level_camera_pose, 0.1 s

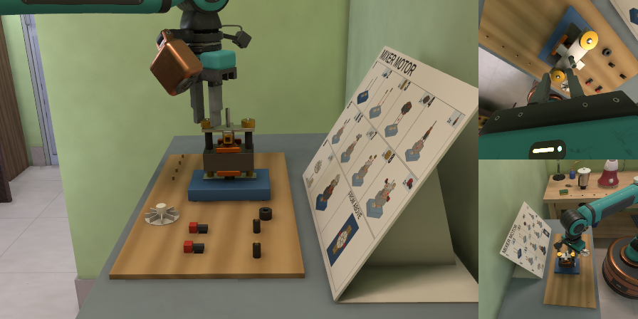R -65 224 843, 0 100 0, 75 0 -66, 31. Camera 379, -1 34 94, 100 3 0
R484556461500600500575500434031

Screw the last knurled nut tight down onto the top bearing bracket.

R484556461500600500599500485031
